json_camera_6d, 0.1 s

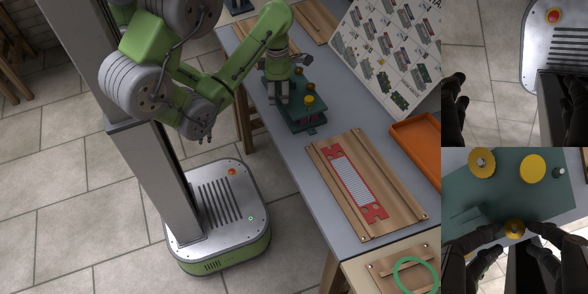R 171 -152 1005, 16 60 78, -10 80 -59, 33, tips 18 -25 146, 18 25 146, -18 25 146, -18 -25 146. L -86 -85 1454, -12 57 81, 30 80 -52, 126, tips 18 74 147, 18 -74 147, -18 -74 147, -18 74 147. Base. Camera 1601, -15 -60 -78
{"right": {"position": [0.171, -0.152, 1.005], "rotation": [0.982, -0.019, -0.187, -0.097, 0.800, -0.592], "gripper": 0.033, "thumb": [0.018, -0.025, 0.146], "index": [0.018, 0.025, 0.146], "middle": [-0.018, 0.025, 0.146], "ring": [-0.018, -0.025, 0.146]}, "left": {"position": [-0.086, -0.085, 1.454], "rotation": [0.947, -0.179, 0.266, 0.297, 0.804, -0.516], "gripper": 0.126, "thumb": [0.018, 0.074, 0.147], "index": [0.018, -0.074, 0.147], "middle": [-0.018, -0.074, 0.147], "ring": [-0.018, 0.074, 0.147]}, "base": [0.000, 0.000, 0.000]}

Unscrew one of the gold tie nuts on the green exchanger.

{"right": {"position": [0.170, -0.152, 1.005], "rotation": [0.984, -0.015, -0.180, -0.097, 0.797, -0.595], "gripper": 0.029, "thumb": [0.018, -0.021, 0.146], "index": [0.018, 0.022, 0.147], "middle": [-0.018, 0.022, 0.146], "ring": [-0.018, -0.022, 0.146]}, "left": {"position": [-0.086, -0.085, 1.453], "rotation": [0.947, -0.179, 0.266, 0.297, 0.804, -0.515], "gripper": 0.126, "thumb": [0.018, 0.074, 0.147], "index": [0.018, -0.074, 0.147], "middle": [-0.018, -0.074, 0.147], "ring": [-0.018, 0.074, 0.147]}, "base": [0.000, 0.000, 0.000]}
